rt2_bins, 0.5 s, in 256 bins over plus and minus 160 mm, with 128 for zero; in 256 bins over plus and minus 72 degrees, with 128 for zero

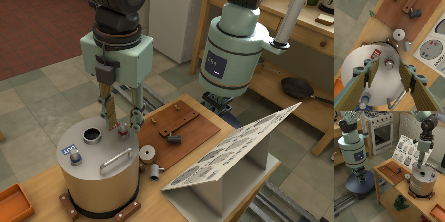R 852 212 252, 0 0 -100, -43 90 0, 55. Camera 1094 581 720, -54 -49 -69, -73 68 9

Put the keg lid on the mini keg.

0 127 129 135 128 128 128 158
